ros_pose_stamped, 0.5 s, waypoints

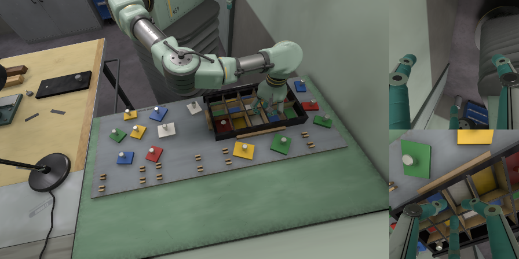R 570 -95 97, 0 0 -100, -99 12 0, 31, tips 0 -23 146, 20 12 147, -20 12 147. L 264 159 353, -12 39 -92, 4 -92 -39, 142, tips 0 82 147, 71 -41 147, -71 -41 147. Base. Camera 690 -552 679, -41 33 -85, 75 65 -11
right_pose: {position: {x: 0.5701, y: -0.0953, z: 0.0969}, orientation: {x: 0.662, y: -0.749, z: 0.000, w: 0.002}}
right_gripper: {position: 0.0311}
right_thumb: {thumb_x: 0.0000, thumb_y: -0.0234, thumb_z: 0.1461}
right_index: {index_x: 0.0203, index_y: 0.0122, index_z: 0.1466}
right_middle: {middle_x: -0.0203, middle_y: 0.0119, middle_z: 0.1465}
left_pose: {position: {x: 0.2635, y: 0.1591, z: 0.3532}, orientation: {x: -0.978, y: -0.033, z: 0.052, w: 0.199}}
left_gripper: {position: 0.1421}
left_thumb: {thumb_x: 0.0000, thumb_y: 0.0820, thumb_z: 0.1466}
left_index: {index_x: 0.0711, index_y: -0.0410, index_z: 0.1465}
left_middle: {middle_x: -0.0711, middle_y: -0.0410, middle_z: 0.1465}
base: {forward: 0.0000, left: 0.0000, turn_left: 0.000}

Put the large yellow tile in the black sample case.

right_pose: {position: {x: 0.5885, y: -0.2474, z: 0.0881}, orientation: {x: 0.666, y: -0.746, z: 0.000, w: 0.003}}
right_thumb: {thumb_x: 0.0000, thumb_y: -0.0235, thumb_z: 0.1461}
right_index: {index_x: 0.0205, index_y: 0.0122, index_z: 0.1465}
right_middle: {middle_x: -0.0201, middle_y: 0.0119, middle_z: 0.1466}
left_pose: {position: {x: 0.2635, y: 0.1582, z: 0.3532}, orientation: {x: -0.978, y: -0.033, z: 0.052, w: 0.199}}
